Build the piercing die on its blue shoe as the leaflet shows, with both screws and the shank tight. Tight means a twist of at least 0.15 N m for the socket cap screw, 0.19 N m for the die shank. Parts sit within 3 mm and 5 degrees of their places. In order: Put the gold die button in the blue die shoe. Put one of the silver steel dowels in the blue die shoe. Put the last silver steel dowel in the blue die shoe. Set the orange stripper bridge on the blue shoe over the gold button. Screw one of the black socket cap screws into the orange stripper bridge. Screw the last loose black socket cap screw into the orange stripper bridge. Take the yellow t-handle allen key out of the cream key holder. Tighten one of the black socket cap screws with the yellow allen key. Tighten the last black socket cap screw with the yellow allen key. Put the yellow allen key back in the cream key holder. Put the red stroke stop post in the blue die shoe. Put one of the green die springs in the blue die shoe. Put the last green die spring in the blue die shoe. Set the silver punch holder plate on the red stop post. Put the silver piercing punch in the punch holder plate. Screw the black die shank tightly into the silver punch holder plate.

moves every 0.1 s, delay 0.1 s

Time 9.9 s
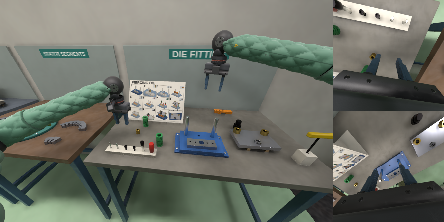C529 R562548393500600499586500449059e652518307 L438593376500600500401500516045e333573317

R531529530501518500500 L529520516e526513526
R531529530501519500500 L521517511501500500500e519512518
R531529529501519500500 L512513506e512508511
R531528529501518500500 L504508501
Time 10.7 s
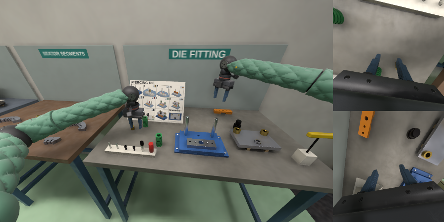C529 R589575421500600499544499410059e651532312 L451605384500600500401500516045e342577327

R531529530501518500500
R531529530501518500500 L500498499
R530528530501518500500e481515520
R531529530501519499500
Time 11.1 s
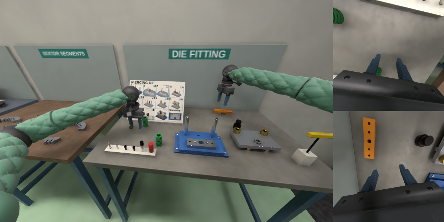C529 R601587433500600500522500402059e649537315 L451605384500600500401500516045e342577327

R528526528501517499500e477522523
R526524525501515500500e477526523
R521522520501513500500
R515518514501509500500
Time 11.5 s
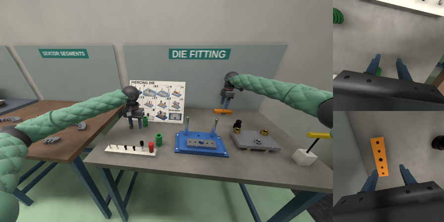C529 R613599446500600500496500400059e643544321 L451605384500600500401500516045e342577326

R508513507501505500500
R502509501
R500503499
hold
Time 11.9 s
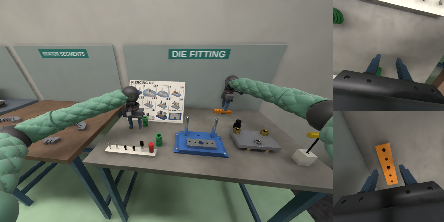C529 R617606450500600500487500401059e640548323 L451605384500600500401500516045e342577326

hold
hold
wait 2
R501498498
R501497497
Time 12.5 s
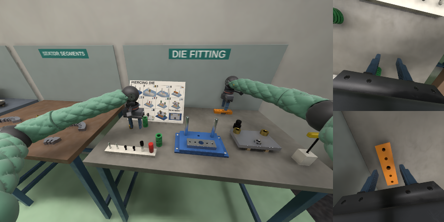C529 R617606450500600501487500401059e640547323 L451605384500600500401500516045e342577326

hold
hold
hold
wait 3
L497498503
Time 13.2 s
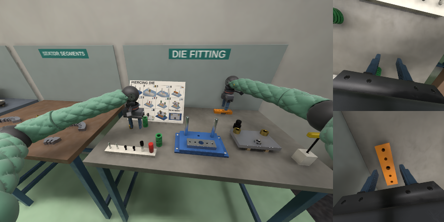C529 R617606449500600501487500401059e640547323 L451605384500600500401500516045e342577326

L492498509
L483498518
L478499524
L477499524
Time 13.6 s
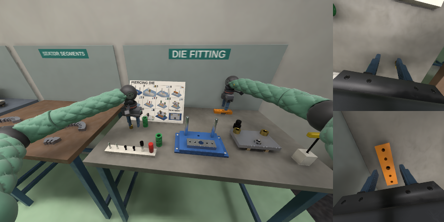C529 R617606449500600501487500401059e640547323 L444605391500600500401500516045e340576325

L481498521
L487497515
L493498508
L497498503
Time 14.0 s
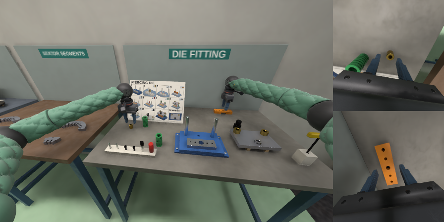C529 R617606449500600501487500401059e640547323 L439605397500600500401500516045e339576324

hold
L500498499
hold
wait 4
L501503498
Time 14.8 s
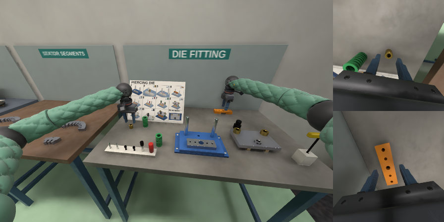C529 R617606449500600501487500401059e640547323 L438605398500600500401500516045e339576323

L501509498
L500513498
L500513498
L500510499
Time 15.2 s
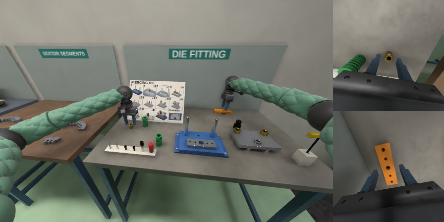C529 R617606449500600501487500401059e640547323 L438610398500600500401500516045e338577322

L500506499
L501502499
hold
hold
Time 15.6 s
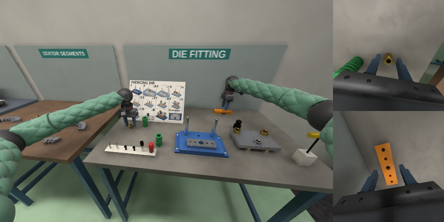C529 R617606449500600501487500401059e640547323 L438613398500600500401500516045e338578322

L500498499500500500460
L500498499500500500460
L501498499500500500460
L501498499500500500470
hold
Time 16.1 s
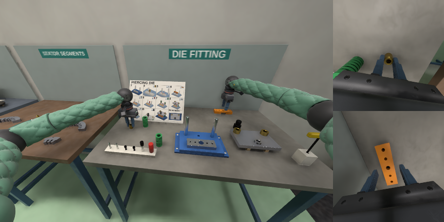C529 R617606449500600501487500401059e640547323 L438613398500600500401500516024e338578322

hold
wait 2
L501491498
L503484497
L514478493
